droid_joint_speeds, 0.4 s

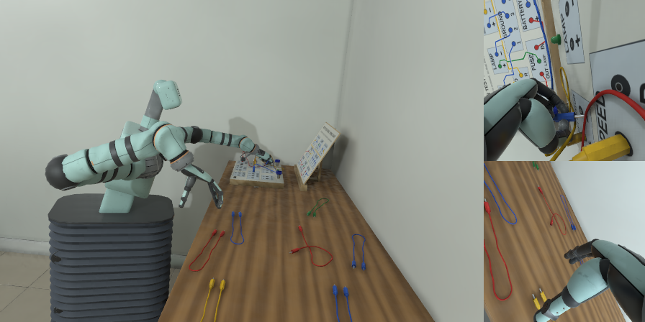R joints -62 56 98 122 132 -88 15, 244 -551 191, -1 -15 -99, 100 -1 -1, 81, tips 13 -10 103, 18 89 104, 3 90 105. L joints 85 66 -72 50 -99 24 124, 794 475 48, 53 52 -67, -74 67 -6, 0, tips 8 -30 90, 16 -45 92, 6 -38 52. Torso joints 119. Base. Camera 96 -1482 543, 26 94 -23, 97 -25 7

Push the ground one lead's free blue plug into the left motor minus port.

[0.00, 0.00, 0.00, 0.00, 0.00, 0.00, -0.01, 0.00, 0.000, 0.000, 0.000, 0.000, 0.000, 0.000, 0.000, 0.000, 0.000, 0.06, 0.06, -0.01, 0.06, -0.04, 0.08, 0.02, 1.00, -0.002, 0.007, 0.008, -0.001, -0.006, 0.008, 0.000, 0.000, 0.000, 0.000, 0.000, 0.000, 0.000]
